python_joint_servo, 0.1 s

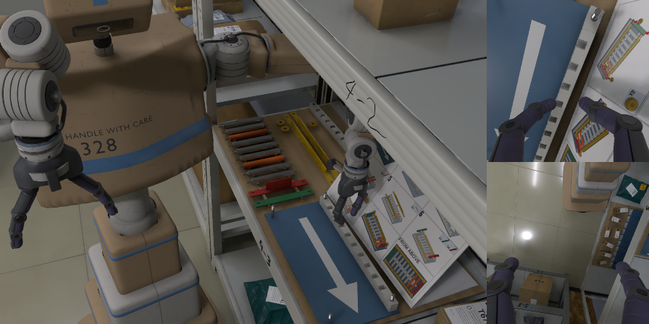R joints 151 9 -123 83 -84 60 59, 367 -179 453, 0 0 -100, 0 100 0, 126, tips 0 -74 146, 0 74 147. L joints 80 78 -96 107 -74 -7 40, 290 484 84, 1 0 -100, -22 98 0, 29, tips 0 23 146, 0 -23 147. Torso joints 547. Base. Camera 996 -202 1046, -68 37 -64, 47 88 0
right.servo_j([2.628, 0.154, -2.142, 1.443, -1.473, 1.051, 1.023])
right.gripper.move(0.126)
right.move_thumb(0.000, -0.074, 0.146)
right.move_index(0.000, 0.074, 0.147)
left.servo_j([1.401, 1.364, -1.682, 1.866, -1.292, -0.129, 0.706])
left.gripper.move(0.029)
left.move_thumb(0.000, 0.023, 0.146)
left.move_index(0.000, -0.023, 0.147)
torso.move(0.547)
base.move(0.000, 0.000, 0.000)

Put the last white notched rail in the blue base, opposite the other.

right.servo_j([2.628, 0.154, -2.143, 1.442, -1.472, 1.050, 1.022])
left.servo_j([1.354, 1.521, -1.675, 1.995, -1.265, -0.145, 0.982])
left.move_thumb(0.000, 0.022, 0.146)
left.move_index(0.000, -0.023, 0.146)
